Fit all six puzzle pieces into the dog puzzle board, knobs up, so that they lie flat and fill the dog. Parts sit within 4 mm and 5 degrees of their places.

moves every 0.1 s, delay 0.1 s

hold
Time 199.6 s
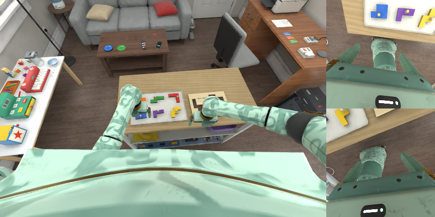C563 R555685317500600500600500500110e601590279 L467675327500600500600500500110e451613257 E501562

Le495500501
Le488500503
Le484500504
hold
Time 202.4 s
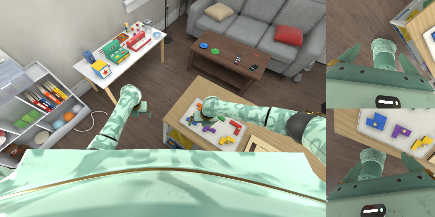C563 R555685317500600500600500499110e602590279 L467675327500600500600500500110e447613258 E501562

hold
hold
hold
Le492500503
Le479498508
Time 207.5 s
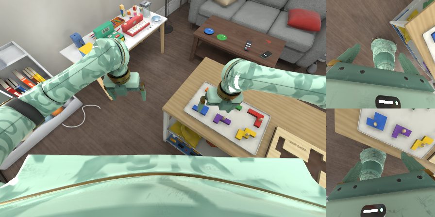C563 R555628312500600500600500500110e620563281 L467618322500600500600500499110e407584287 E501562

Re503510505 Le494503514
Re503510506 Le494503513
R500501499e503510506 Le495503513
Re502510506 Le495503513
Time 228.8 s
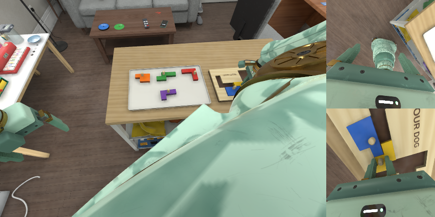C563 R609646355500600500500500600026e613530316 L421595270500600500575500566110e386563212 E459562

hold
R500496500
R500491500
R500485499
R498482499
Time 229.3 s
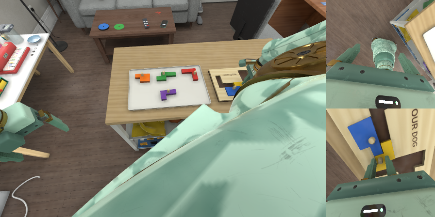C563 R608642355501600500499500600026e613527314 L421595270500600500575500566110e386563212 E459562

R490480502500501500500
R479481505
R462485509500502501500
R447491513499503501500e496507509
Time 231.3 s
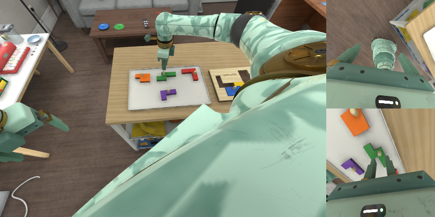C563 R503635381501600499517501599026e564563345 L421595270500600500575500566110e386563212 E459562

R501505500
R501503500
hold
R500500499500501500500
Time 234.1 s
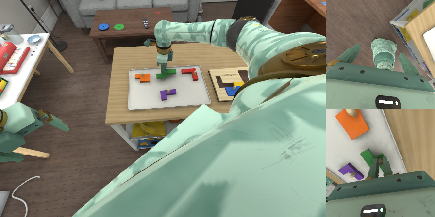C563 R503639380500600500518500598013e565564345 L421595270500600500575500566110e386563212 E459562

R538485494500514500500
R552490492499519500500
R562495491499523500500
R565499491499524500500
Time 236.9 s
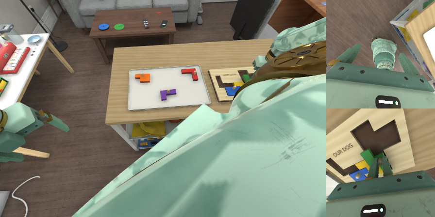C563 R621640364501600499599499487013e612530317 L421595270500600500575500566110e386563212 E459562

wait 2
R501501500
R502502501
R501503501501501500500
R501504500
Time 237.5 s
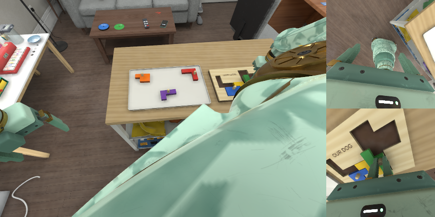C563 R622641364501600499599499486013e612531317 L421595270500600500575500566110e386563212 E459562

R500505499500500500500
R500505500
R500506500
R500507499
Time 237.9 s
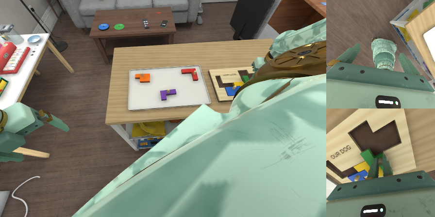C563 R622643364500600499599499486013e611533319 L421595270500600500575500566110e386563212 E459562

R500506499
R500505499
R500503499
hold
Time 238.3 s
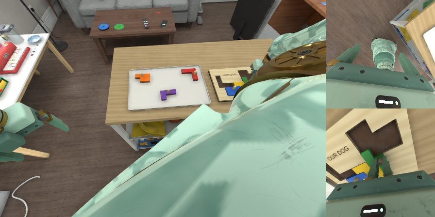C563 R622646364500600500599500486013e611534319 L421595270500600500575500566110e386563212 E459562

hold
R500501499
R500501499500500500513
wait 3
R500501499
hold
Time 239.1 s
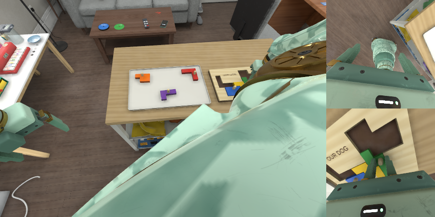C563 R622646364500600499599500486026e611535319 L421595270500600500575500566110e386563212 E459562

R500499499
R501496500
R501491500
R500485500
R498481500
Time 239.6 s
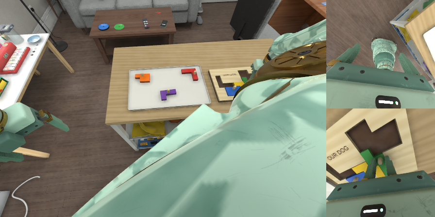C563 R622644364500600500599500486026e611533319 L421595270500600500575500566110e386563212 E459562

R490480502
R479482504
R463486508
R449490512
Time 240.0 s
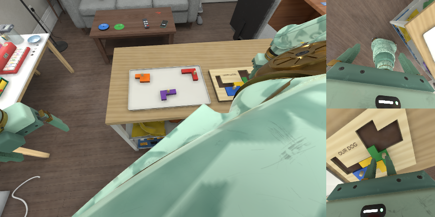C563 R616636365501600500599499486026e612527316 L421595270500600500575500566110e386563212 E459562

R440495514
R437499515
R437500515499500501500
R437499515
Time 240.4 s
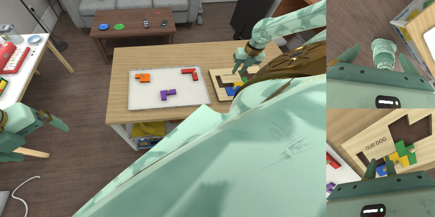C563 R590634371501600500599499486026e608531322 L421595270500600500575500566110e386563212 E459562

R437499514
R437500514
R440501514
R444503514
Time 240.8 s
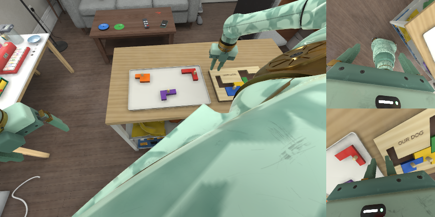C563 R563634377500600499599500486026e601544330 L421595270500600500575500566110e386563212 E459562

R457505510
R471507506e482514512
R486507503e489507507
R496505501
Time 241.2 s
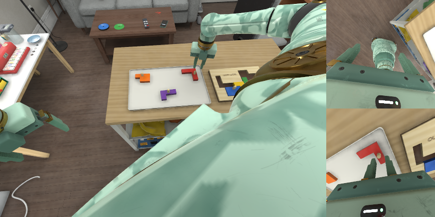C563 R548636381500600499599499486026e594551335 L421595270500600500575500566110e386563212 E459562

R500504499
R500502500
R500501500
hold
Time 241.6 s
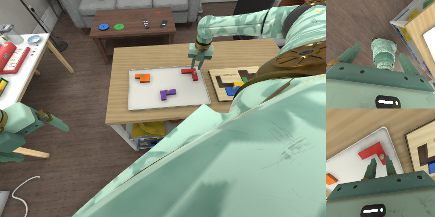C563 R546638381500600499599500486026e593552336 L421595270500600500575500566110e386563212 E459562

hold
R501505498
R502512498
R502517498
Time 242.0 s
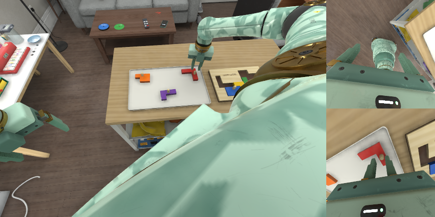C563 R547641381500600499599500486026e592553336 L421595270500600500575500566110e386563212 E459562

R501518499
R500514499
R501508499
R501503499
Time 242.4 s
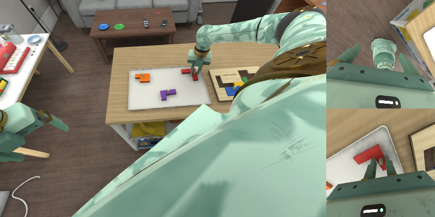C563 R547646381500600499599500486026e591555336 L421595270500600500575500566110e386563212 E459562

R500501500
hold
R500499500500500500474
hold
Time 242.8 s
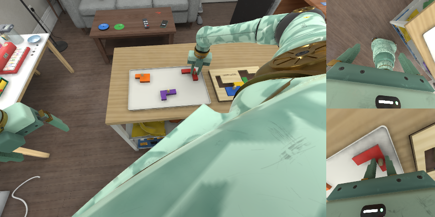C563 R547647381500600499599500486013e591556336 L421595270500600500575500566110e386563212 E459562

hold
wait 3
R500495500
R500489500
R500483499
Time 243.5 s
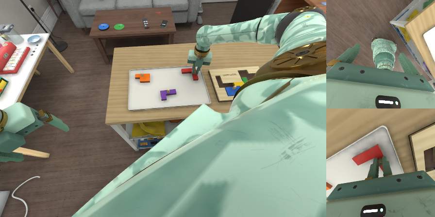C563 R547646381500600499599500486012e591556336 L421595270500600500575500566110e386563212 E459562

R501479499500499500500
R503478498500493500500
R505480497500485500500
R509485495500474500500
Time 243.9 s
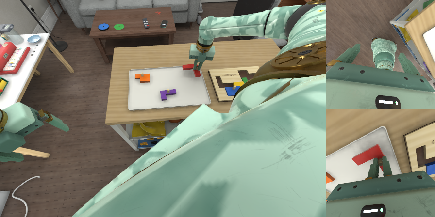C563 R548637380500600500600500493012e594551335 L421595270500600500575500566110e386563212 E459562

R513490494500465500500
R515495493500460500500
R516498493500457500500
R516499493500457500500
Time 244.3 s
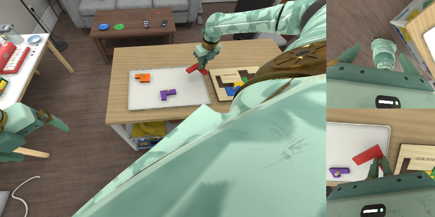C563 R553634378500600500589500545012e598547332 L421595270500600500575500566110e386563212 E459562

R516499493500457500500
R516500492500456500500
R516500492500456500500
R517500492500456500500
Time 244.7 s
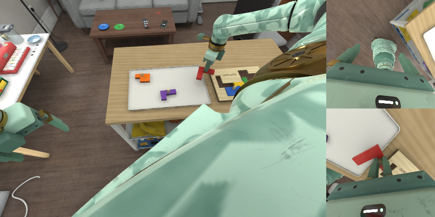C563 R561634374500600500537500593012e603541329 L421595270500600500575500566110e386563212 E459562

R517499493500456500500
R516499492500455500500
R516499492500456500500
R516500493500456500500
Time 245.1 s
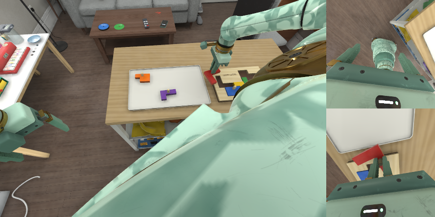C563 R567634372500600499480501598012e605538327 L421595270500600500575500566110e386563212 E459562

R516500493501456500500
R516500492501456500500
R516499492500456500500e506495493
R516500493500457500500
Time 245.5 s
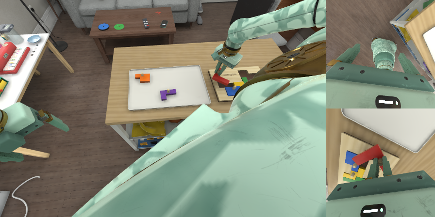C563 R574634369500600500424501565012e607533324 L421595270500600500575500566110e386563212 E459562

R514502494500461500500
R512504495500470500500
R507505497500480500500
R504508498500489500500
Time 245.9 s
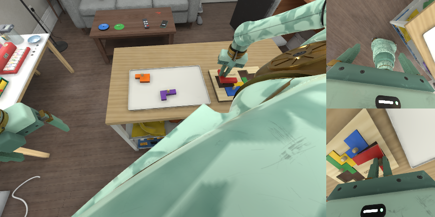C563 R579636366500600499402500517012e609532322 L421595270500600500575500566110e386564212 E459562

R501511499
R500510499
R500507500
R500504500
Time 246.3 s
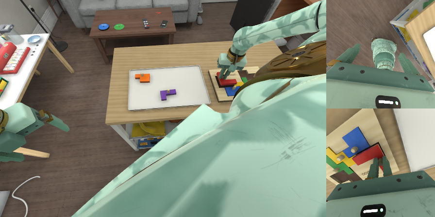C563 R580640366500600499401500514012e608534323 L421595270500600500575500566110e386564212 E459562

R500502500
hold
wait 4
R500501499
R500503499
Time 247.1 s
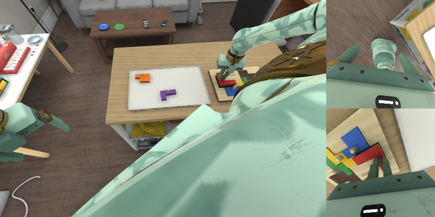C563 R580641366500600499401500514012e608535323 L421595270500600500575500566110e386564212 E459562

R500504499
R500504499
R500504499
R500505500
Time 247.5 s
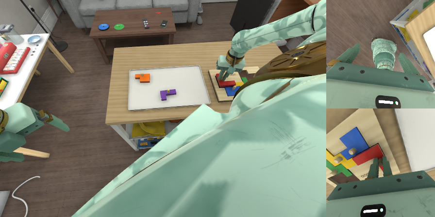C563 R579643366500600499401500514013e607536324 L421595270500600500575500566110e386564212 E459562

R500507500
R500507500
R500506500
R500505499
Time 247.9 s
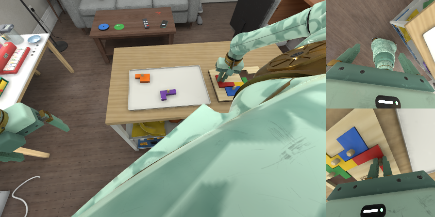C563 R579645366500600499401500514013e607537325 L421595270500600500575500566110e386564212 E459562

R500503499
hold
hold
R500501500500500500513
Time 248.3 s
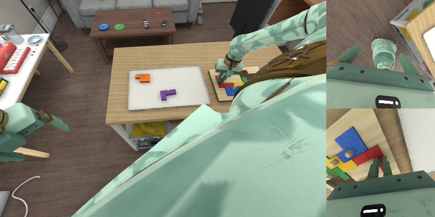C563 R579646366500600500401500514013e606538325 L421595270500600500575500566110e386564212 E459562

hold
hold
R501501499
R501499499
R501495499
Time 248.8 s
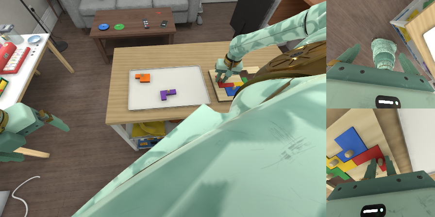C563 R579646366500600500401501514025e606538325 L421595270500600500575500566110e386564212 E459562

R500488500
R500483500
R495480500
R485479501499498501500
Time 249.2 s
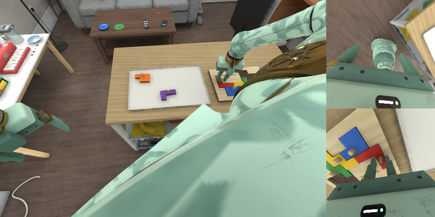C563 R579641366501600500401501514026e608534323 L421595270500600500575500566110e386564212 E459562

R469482504499496501500
R452487505500493500500
R442493506500492500500
R436497507500491500500
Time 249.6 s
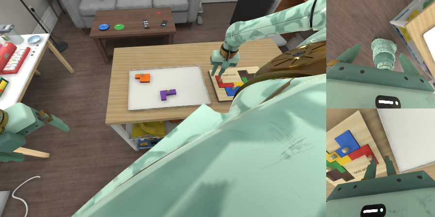C563 R567635367500600499400500508026e606536325 L421595270500600500575500566110e386564212 E459562

R434499508500490500500
R433500507500490500500
R433499507500491500500
R433499507500491500500
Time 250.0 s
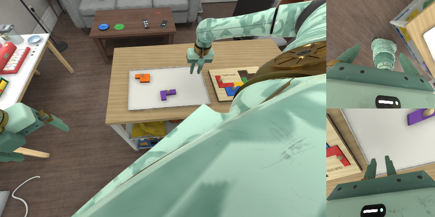C563 R536634371500600499400500493026e590554337 L421595270500600500575500566110e386564212 E459562

R434499508500491500500e450524521
R434499507501491500500
R434499507501491500500
R435499507501490500500
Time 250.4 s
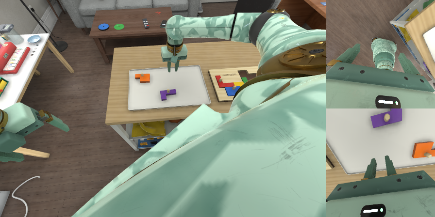C563 R507634374501600499402500480026e567563344 L421595270500600500575500566110e386563212 E459562

R435500507501491501500
R437502507501491501500
R449505506501493500500
R463507504501495500500
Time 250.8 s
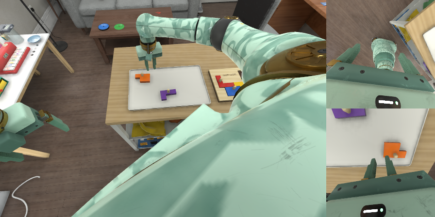C563 R480634377501600499406500466026e541567345 L421595270500600500575500566110e386563212 E459562

R479508502501497501500
R492508501
R500507501
hold
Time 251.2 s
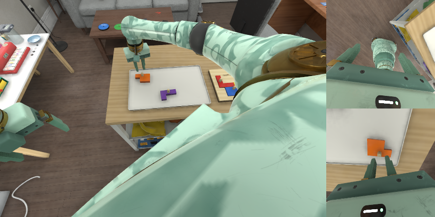C563 R472637378501600499407500463026e534568344 L421595270500600500575500566110e386563212 E459562

R501502500
hold
hold
hold
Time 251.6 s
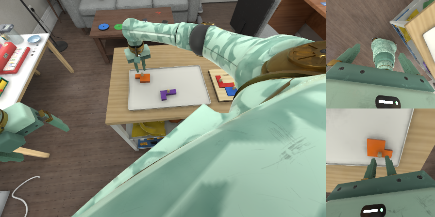C563 R472639378500600500407500463026e534569343 L421595270500600500575500566110e386563212 E459562

R501505498
R502511496
R503517496
R502519498
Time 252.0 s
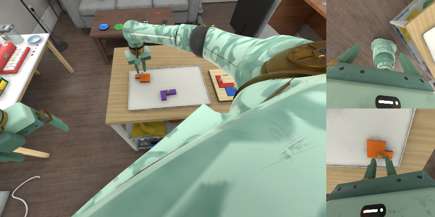C563 R473641377500600500407500463026e534570343 L421595270500600500575500566110e386563212 E459562

R501514499
R500507500
R501503500
hold
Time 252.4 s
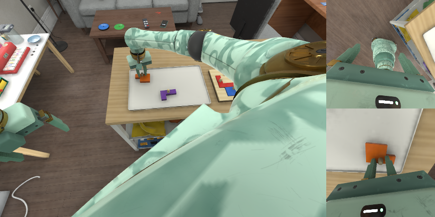C563 R473647377500600499407500463026e533573341 L421595270500600500575500566110e386563212 E459562

hold
R500499500500500500474
hold
hold
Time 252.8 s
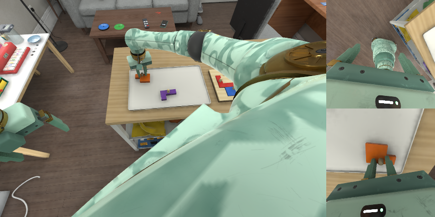C563 R473647377500600499407500463014e533573341 L421595270500600500575500566110e386563212 E459562

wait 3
R500495499
R500489499
R501482500
R503477500
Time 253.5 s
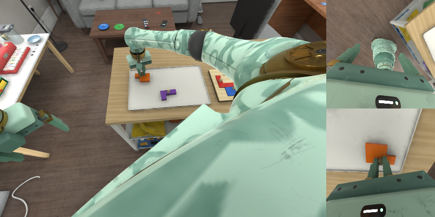C563 R473645376500600500407500463012e534572342 L421595270500600500575500566110e386563212 E459562

R510477499499506500500
R522479499499513500500
R539485499499523500500e542488508
R553491500499531499500
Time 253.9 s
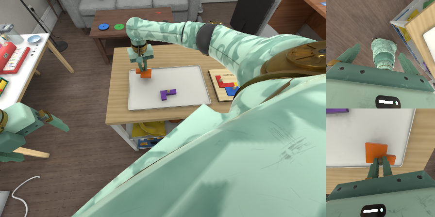C563 R478636377500600500404500472012e542568345 L421595270500600500575500566110e386563212 E459562

R562496500499536499500
R564499499499539500500
R566500499499540500500
R566500499499539499500
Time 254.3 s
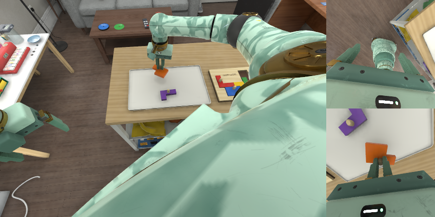C563 R502634377500600500403500522012e565563345 L421595270500600500575500566110e386563212 E459562

R567500499499540499500
R566501500499540500500
R567501500500540500500
R567500500500539499500
